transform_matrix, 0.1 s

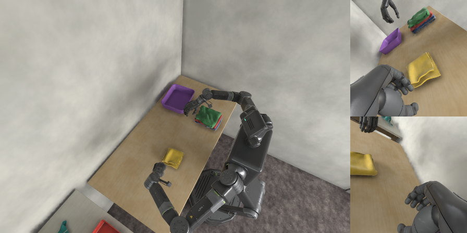R 455 -242 205, 11 12 -99, 65 75 16, 42, tips 15 19 124, 21 75 125, 4 76 125, -13 76 122, -27 78 109. L 420 251 123, 4 -17 -99, -21 96 -17, 24, tips 15 -27 125, 21 -66 125, 4 -67 125, -13 -67 121, -27 -69 109. Base. Camera 123 613 1383, 29 -53 -80, -87 -49 0
right matrix: -0.757 0.645 0.106 0.455 0.654 0.746 0.125 -0.242 0.001 0.164 -0.986 0.205; gripper: 0.042; thumb: 0.015 0.019 0.124; index: 0.021 0.075 0.125; middle: 0.004 0.076 0.125; ring: -0.013 0.076 0.122; little: -0.027 0.078 0.109
left matrix: -0.978 -0.207 0.040 0.420 -0.210 0.963 -0.166 0.251 -0.004 -0.171 -0.985 0.123; gripper: 0.024; thumb: 0.015 -0.027 0.125; index: 0.021 -0.066 0.125; middle: 0.004 -0.067 0.125; ring: -0.013 -0.067 0.121; little: -0.027 -0.069 0.109
base: 0.000 0.000 0.000

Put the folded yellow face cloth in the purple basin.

right matrix: -0.811 0.578 0.093 0.452 0.585 0.801 0.126 -0.211 -0.001 0.156 -0.988 0.198; gripper: 0.040; middle: 0.004 0.075 0.125
left matrix: -0.978 -0.206 0.040 0.420 -0.210 0.963 -0.166 0.251 -0.004 -0.171 -0.985 0.123
